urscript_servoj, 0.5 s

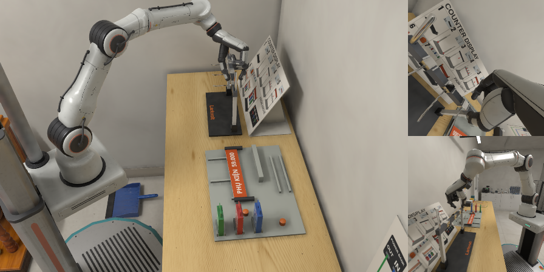R joints -8 33 69 -68 82 23, 746 -62 272, -26 -36 -89, 83 -55 -2, 17, tips 21 39 177, 30 94 178, 1 61 105, -15 57 94, -30 56 85. Torso joints 555. Base. Camera -112 -1056 1168, 42 60 -68, 80 -60 -3
servoj([-0.1401, 0.5829, 1.2066, -1.1927, 1.4307, 0.3935])
rq_move(223)
set_thumb([0.021, 0.039, 0.177])
set_index([0.030, 0.094, 0.178])
set_middle([0.001, 0.061, 0.105])
set_ring([-0.015, 0.057, 0.094])
set_little([-0.030, 0.056, 0.085])
set_torso([0.555])
set_base([0.000, 0.000, 0.0000])

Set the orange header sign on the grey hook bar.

servoj([-0.1405, 0.5839, 1.2060, -1.1937, 1.4317, 0.3933])
rq_move(77)
set_thumb([0.021, -0.006, 0.178])
set_index([0.041, 0.138, 0.180])
set_middle([0.001, 0.109, 0.171])
set_ring([-0.016, 0.057, 0.094])
